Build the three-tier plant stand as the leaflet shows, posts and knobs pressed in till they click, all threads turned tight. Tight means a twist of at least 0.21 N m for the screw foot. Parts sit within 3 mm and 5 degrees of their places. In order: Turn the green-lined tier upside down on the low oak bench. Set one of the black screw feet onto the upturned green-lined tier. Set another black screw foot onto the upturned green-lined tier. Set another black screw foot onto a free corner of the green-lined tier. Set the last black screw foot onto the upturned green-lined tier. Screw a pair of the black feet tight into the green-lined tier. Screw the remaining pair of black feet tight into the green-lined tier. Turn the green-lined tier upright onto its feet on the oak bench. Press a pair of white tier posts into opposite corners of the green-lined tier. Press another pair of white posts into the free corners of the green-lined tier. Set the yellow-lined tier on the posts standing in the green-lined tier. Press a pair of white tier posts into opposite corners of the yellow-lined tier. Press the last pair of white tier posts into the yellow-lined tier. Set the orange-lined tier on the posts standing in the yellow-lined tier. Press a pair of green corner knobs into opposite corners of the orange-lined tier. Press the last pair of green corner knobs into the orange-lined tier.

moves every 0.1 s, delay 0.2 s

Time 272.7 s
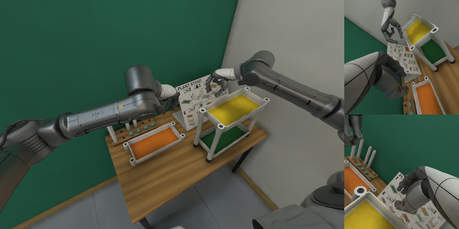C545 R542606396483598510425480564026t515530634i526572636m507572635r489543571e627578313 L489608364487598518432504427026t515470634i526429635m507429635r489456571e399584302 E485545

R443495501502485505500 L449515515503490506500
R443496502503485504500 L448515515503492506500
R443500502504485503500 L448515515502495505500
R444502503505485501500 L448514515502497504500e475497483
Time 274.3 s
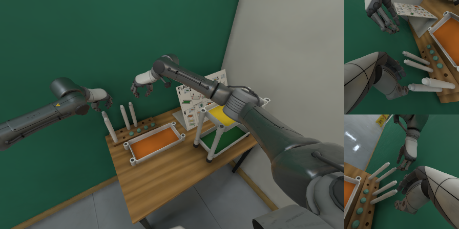C545 R454621405481595526403487478026t515530634i526572636m507572635r489543571e552583345 L407630390473593525432500427026t515470634i526429635m507429635r489456571e369578278 E485545

R468520506510490494500
R481519503507495497500 L502499499
R494517501
R502510500501500500500
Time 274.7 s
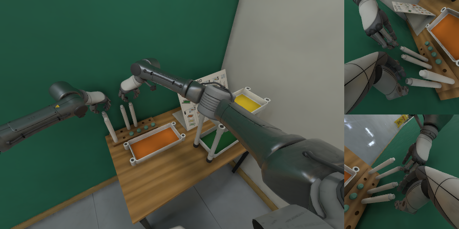C545 R439630409484592536408500461026t515530634i526572636m507572635r489543571e532580343 L406634390473593525431500427026t515470634i526429635m507429635r489456571e370579278 E485545

R503503499
hold
hold
hold
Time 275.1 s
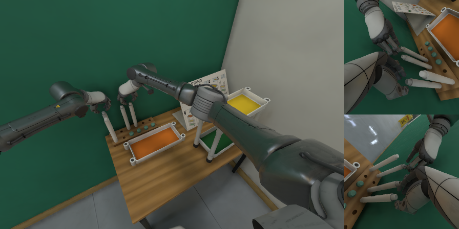C545 R438634409484591537408500461026t515530634i526572636m507572635r489543571e531581342 L406634390473593525431500427026t515470634i526429635m507429635r489456571e370579278 E485545

R502499499 L501499499
L502499499
L503499500
hold
hold
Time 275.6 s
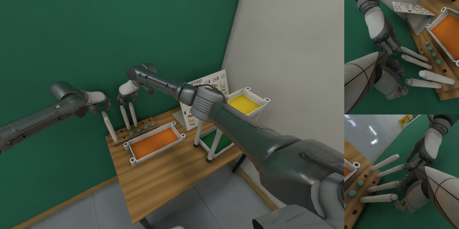C545 R438634409484591537408500461026t515530634i526572636m507572635r489543571e531581342 L406634390473593525431500427026t515470634i526429635m507429635r489456571e370579278 E485545

hold
R502505498 L502505498
R503512498 L502512498
R503517498 L502517498501500500500
R503517498t500501500i500497500m500498500 L501516499t500499500i500502500m500501500
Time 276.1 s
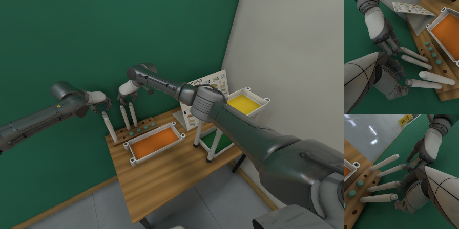C545 R438635409484591538408500461026t515530634i526572636m507572635r489543571e531582342 L407635390473593525431500427026t515470634i526429635m507429635r489456571e370581278 E485545

R502514498500500501500t501504500i500494500m500495500 L502515498t501495500i500505500m500504500
R502510498m500495500 L502511499i500505500
R502505498t501504501i500494500m500494500 L502506499i500505500m500504500
Rt500499500i500498500m500497500 Lt500501500i500501500m500499500
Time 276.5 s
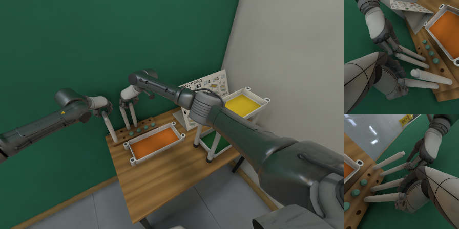C545 R438642409484591537408500461020t515532634i526568636m507569636r489543571e529585340 L407642390473593526431500427020t516468634i526432635m507431635r489456571e372585278 E485545

R502500498t501510497i499495498m499496498r500500499 Lt501490497i499505498m500504498r500500499
Rt502521492i498491496m499492495r500500497 Lt502479493i498509496m500508496r500500497
Rt503529489i497487495m499488494 Lt502476492i498511496m499510496
Rt503527490r500500497 Lt501482494i499509497m499508497r500500497
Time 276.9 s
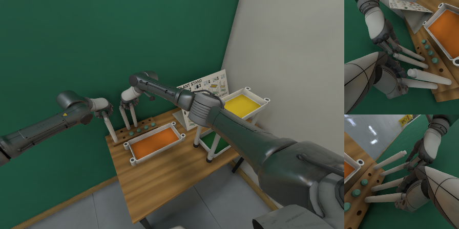C545 R438643409484591537408500461017t516533634i526565635m507566635r489543571e529586340 L407643390473593526431501427017t516466634i526434635m507432634r489456571e372585278 E485545

Rt502526490r500500497 L501499499t501483494r500500497
R502498499t502526490i498486495r500500497 L501498499t501483494m500508497r500500497
R502490499t502526490r500500497 L501490499t501483494r500500497e499492503
R502480499t502526490r500501497 L501480499t501484495r500499497
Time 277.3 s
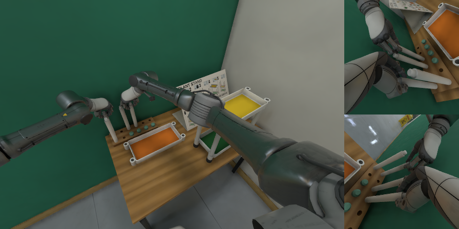C545 R438643409484591537408500461015t516535633i525565635m506566635r489543567e529585340 L407643390473593526431501427015t516465633i526434635m506433634r489456567e372585278 E485545

R502471498500501500500t502526490r500501497 L502471499t501482494m500509497r500499497
R504468498500502500500t502526490r500501497e508487507 L504469498500501500500t501482494r500499497
R508466498500504500500t502525490r500501498e515487508 L509467497500503500500t501482494
R513464497500507500500t502525490 L516466496500506500500t501482494m500509496r500499498
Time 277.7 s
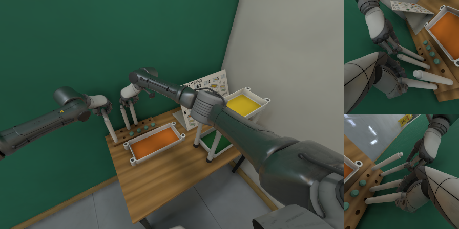C545 R439636409484591537408500462014t516535633i526565635m506566635r489544563e533582343 L407636389473593526431501427015t516465633i526434635m507433635r489455563e370579278 E485545

R520459497499513501500t502525490r500502499 L524461494499510500500t501482494
R526453497499517501500t501525490 L531456492499513500500t501482494r500498499
R529448496499519501500t501525491 L535452491499515500500t501479493i498511497m499510496
R530447496500519500500t501525491 L536452490499515500500t502477491i497512496m499512495
